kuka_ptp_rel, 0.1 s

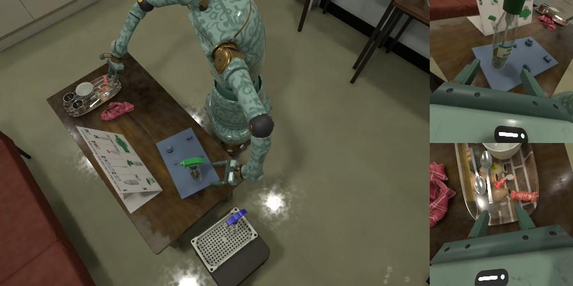R joints 89 39 -107 63 81 -24 -157, 717 -293 555, 54 20 -82, 35 -94 0, 56. L joints 59 93 -121 85 -104 -74 31, 336 537 610, 80 -41 -44, -46 -89 0, 88. Torso joints 123. Base. Camera 436 998 1866, -11 -44 -89, -94 33 -4

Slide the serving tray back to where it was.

R: PTP_REL {A1 -1.23, A2 -1.48, A3 0.54, A4 -3.04, A5 4.32, A6 -0.11, A7 -4.83}
